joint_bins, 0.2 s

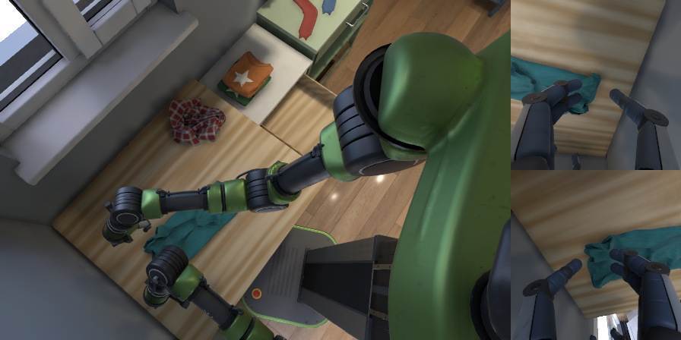R joints -18 17 78 23 -61 143, 592 -15 914, 0 0 -100, -65 -76 0, 40, tips 0 -29 146, 12 28 146, -12 28 147. L joints -28 -1 102 -41 -102 -92, 438 113 923, 0 0 -100, 37 93 0, 40, tips 0 29 146, 12 -28 147, -12 -28 147. Torso joints 754. Base. Camera 235 5 1918, 3 -28 -96, -98 -20 3

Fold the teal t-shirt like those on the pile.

128 128 127 128 129 128 82 128 128 128 128 128 128 128 128 128 128 128 127 128 129 128 80 128 128 128 128 128 128 128 128 128 122 128 128 128
